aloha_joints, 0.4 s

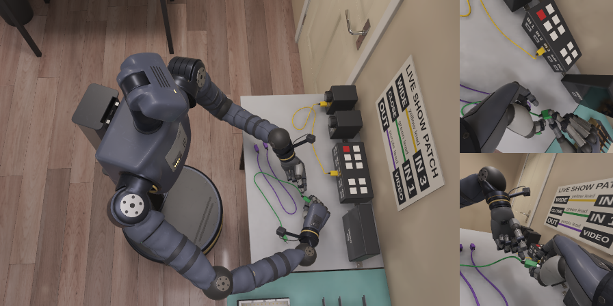R joints 67 21 -90 59 -19 46 98, 577 53 928, -17 63 -76, 28 77 57, 0, tips 15 36 124, 17 57 125, 7 45 63, -10 42 56, -22 42 51. L joints 14 16 -20 116 23 -83 135, 546 91 934, 52 -78 -35, -23 -53 82, 18, tips 15 -24 124, 15 -70 125, 6 -43 74, -10 -40 66, -21 -39 59. Torso joints 735. Base. Camera 388 -413 2322, -9 37 -93, 95 31 3
[0.251, 0.273, -0.348, 2.024, 0.395, -1.456, 2.352, 0.19, 0.015, -0.024, 0.124, 0.015, -0.070, 0.125, 0.006, -0.043, 0.074, -0.010, -0.040, 0.066, -0.021, -0.039, 0.059, 1.169, 0.373, -1.573, 1.036, -0.323, 0.798, 1.709, 0.00, 0.015, 0.036, 0.124, 0.017, 0.057, 0.125, 0.007, 0.045, 0.063, -0.010, 0.042, 0.056, -0.022, 0.042, 0.051, 0.735, 0.000, 0.000, 0.000]

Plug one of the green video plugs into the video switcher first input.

[0.249, 0.211, -0.393, 1.960, 0.294, -1.363, 2.375, 0.19, 0.015, -0.024, 0.124, 0.015, -0.070, 0.125, 0.006, -0.043, 0.075, -0.010, -0.040, 0.066, -0.021, -0.039, 0.059, 1.170, 0.373, -1.574, 1.038, -0.323, 0.796, 1.710, 0.00, 0.018, 0.051, 0.119, 0.019, 0.042, 0.119, 0.007, 0.044, 0.063, -0.011, 0.043, 0.055, -0.021, 0.042, 0.051, 0.735, 0.000, 0.000, 0.000]
